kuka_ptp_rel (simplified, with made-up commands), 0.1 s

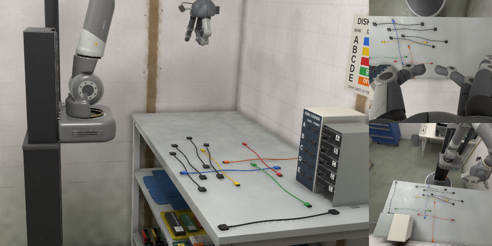R joints -4 6 9 82 -38 113 -114, 522 97 443, 0 0 -100, 0 100 0, 20, tips 0 -23 158, 30 122 159, 0 20 160, -30 122 159. Torso joints 719. Base. Camera -1 -1718 613, 24 94 -26, 97 -24 5

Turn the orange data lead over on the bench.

GRIP(20.0)
SET_base({forward 0.0, left 0.0, turn_left -2.33})
